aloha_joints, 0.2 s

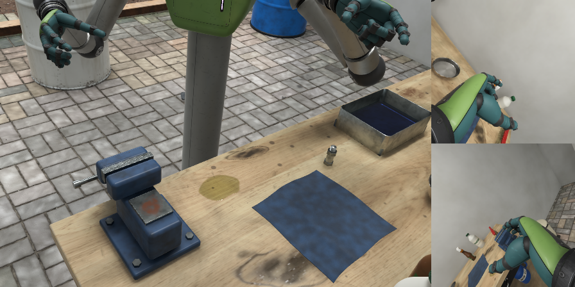R joints 18 23 -2 120 65 -55 62, 542 -120 1147, 15 98 -13, 99 -15 0, 91, tips 15 -6 124, 21 99 125, 4 101 125, -12 101 122, -28 100 104. L joints 27 51 3 134 2 -95 140, 516 445 1282, 100 1 -4, 2 -98 18, 63, tips 15 7 124, 16 -99 125, 6 -44 75, -10 -40 66, -21 -39 59. Camera 1224 361 1518, -77 -19 -62, -30 95 9
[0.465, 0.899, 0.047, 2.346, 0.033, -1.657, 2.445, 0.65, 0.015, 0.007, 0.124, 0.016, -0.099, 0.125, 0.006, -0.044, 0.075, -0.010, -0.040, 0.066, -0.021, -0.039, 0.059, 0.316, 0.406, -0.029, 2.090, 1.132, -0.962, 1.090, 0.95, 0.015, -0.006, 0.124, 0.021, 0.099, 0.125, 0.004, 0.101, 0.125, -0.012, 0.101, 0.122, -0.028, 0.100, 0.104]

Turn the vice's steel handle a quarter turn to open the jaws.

[0.353, 0.932, 0.127, 2.357, 0.117, -1.597, 2.381, 0.48, 0.015, -0.006, 0.124, 0.016, -0.085, 0.125, 0.006, -0.044, 0.075, -0.010, -0.041, 0.066, -0.022, -0.039, 0.060, 0.338, 0.414, -0.071, 2.020, 1.171, -0.907, 0.913, 0.74, 0.015, 0.006, 0.124, 0.021, 0.087, 0.125, 0.004, 0.089, 0.125, -0.012, 0.089, 0.122, -0.028, 0.095, 0.106]
